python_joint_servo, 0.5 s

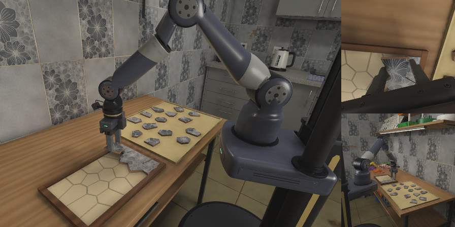R joints -9 59 75 0 46 10, 573 84 54, 0 0 -100, -1 -100 0, 52. Torso joints 525. Base. Camera 277 659 479, 14 -90 -41, -98 -19 8
arm.servo_j([-0.161, 1.033, 1.302, -0.001, 0.807, 0.168])
arm.gripper.move(0.052)
torso.move(0.525)
base.move(0.000, 0.000, 0.000)

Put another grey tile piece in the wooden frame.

arm.servo_j([-0.176, 1.061, 1.272, 0.005, 0.825, 0.227])
arm.gripper.move(0.047)
